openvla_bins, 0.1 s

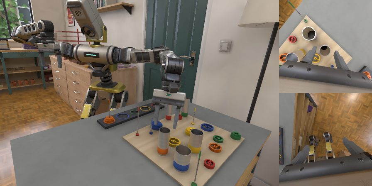R -513 -164 920, -4 95 32, -95 -13 27, 110. L 95 111 578, -13 99 6, -94 -15 31, 58. Base. Camera 427, 4 -95 -32

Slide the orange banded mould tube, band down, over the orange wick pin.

128 128 128 128 128 128 255 129 128 128 128 128 128 135 128 128 128
